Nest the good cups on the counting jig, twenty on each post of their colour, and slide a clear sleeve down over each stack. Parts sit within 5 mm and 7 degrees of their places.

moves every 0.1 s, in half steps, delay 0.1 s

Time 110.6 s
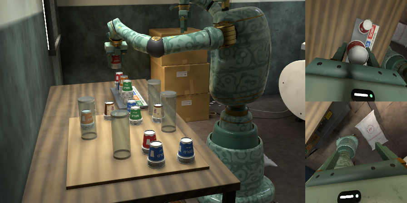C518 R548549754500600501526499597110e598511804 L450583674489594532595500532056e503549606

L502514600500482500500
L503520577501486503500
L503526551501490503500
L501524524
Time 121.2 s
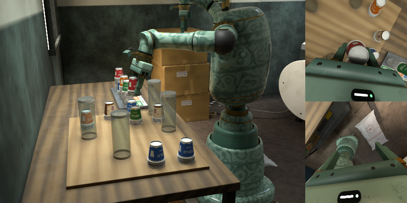C518 R548549754500600501526499597110e598511804 L479588566468594487464500593055e559538540

L473490610501528498500
L473490610502528501500
L475488611502528501500e431514532
L475488611500528500500
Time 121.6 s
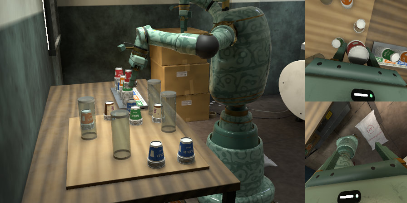C518 R548549754500600501526499597110e598511804 L473586589466594495485500599055e544542546

L475486611500528500500
L476490611500528500500
L475488609502528501500
L475488609502528501500
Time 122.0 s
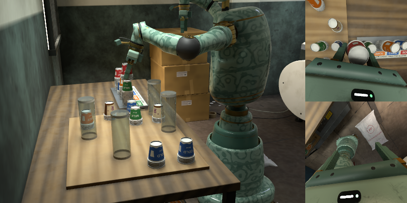C518 R548549754500600501526499597110e598511804 L467584613466594501506501600055e528545558

L477488609500530500500
L476488611500528500500
L477488609502528501500
L477488609502528501500
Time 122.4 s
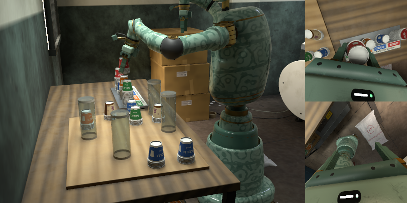C518 R548549754500600501526499597110e598511804 L462581637468594508527500596055e515546574

L477488609501528503500
L477490609501528503500
L478490608502528501500
L476492607502528501500
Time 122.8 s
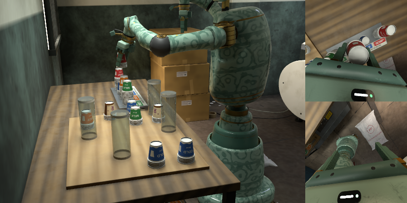C518 R548549754500600501526499597110e598511804 L457579660470594515546500589055e506546593

L476494607501528503500
L478498603499528502500
L481504596502526501500
L485514574502518501500
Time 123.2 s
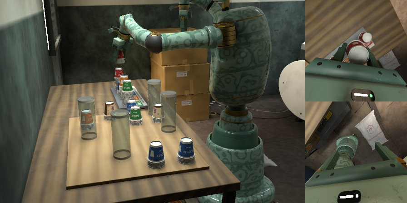C518 R548549754500600501526499597110e598511804 L452578683475594521564500577055e502546615

L489522547501512503500
L493520523
L496514505
hold
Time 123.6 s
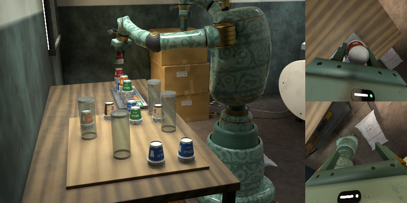C518 R548549754500600501526499597110e599511804 L450582693476594524570500572055e503548622

hold
hold
hold
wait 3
L501498498
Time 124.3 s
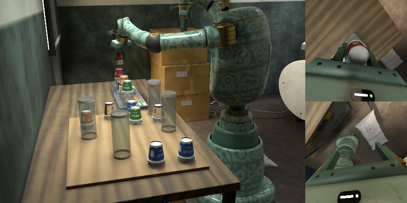C518 R548549754500600500526500597110e599511804 L450583692475594524570500572055e503548621

hold
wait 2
L504514502
L503532503
L501554503
